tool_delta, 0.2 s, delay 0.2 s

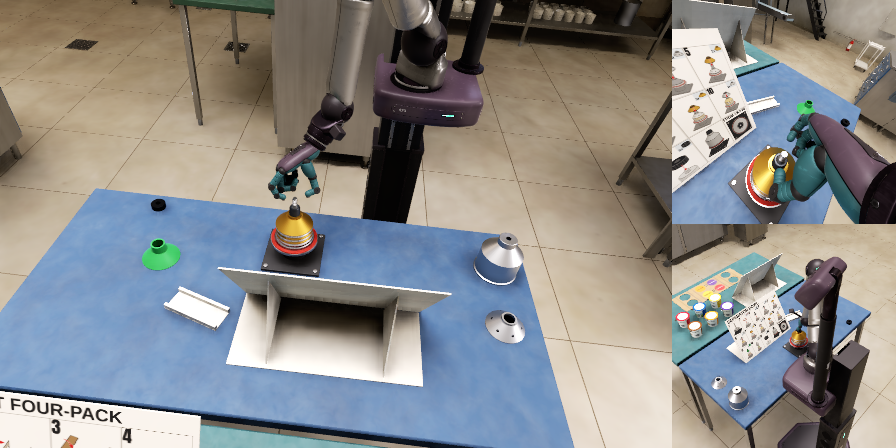R -47 706 829, 10 93 -36, -97 0 -25, 28, tips 16 17 107, 16 77 108, 6 44 75, -10 41 65, -21 39 58. Base. Camera 893, 5 68 73, 100 -7 0

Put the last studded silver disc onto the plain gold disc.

R550436506501500497499t500499501i500501500m500500500r500500501l500500501
